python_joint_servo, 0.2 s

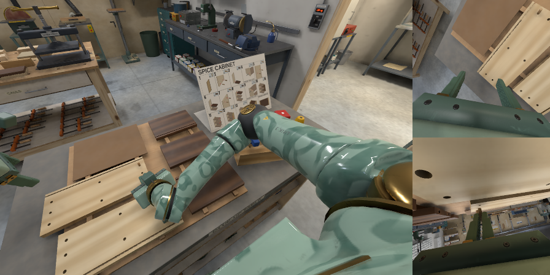R joints 78 18 -114 113 28 -96 -45, 476 0 928, 84 22 -50, -26 97 0, 6. L joints 89 50 -80 104 100 -100 18, 549 251 1063, 38 0 -93, -85 -41 -34, 70. Torso joints 365. Base. Head -30 45. Camera 127 -41 1404, 61 -35 -71, -50 -87 0
right.servo_j([1.354, 0.314, -1.996, 1.978, 0.493, -1.670, -0.788])
right.gripper.move(0.006)
left.servo_j([1.560, 0.880, -1.391, 1.820, 1.752, -1.740, 0.320])
left.gripper.move(0.070)
torso.move(0.365)
base.move(0.000, 0.000, 0.000)
head.move(-0.525, 0.786)

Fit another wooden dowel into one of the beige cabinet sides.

right.servo_j([1.343, 0.308, -2.002, 1.963, 0.479, -1.663, -0.784])
right.gripper.move(0.000)
head.move(-0.522, 0.785)
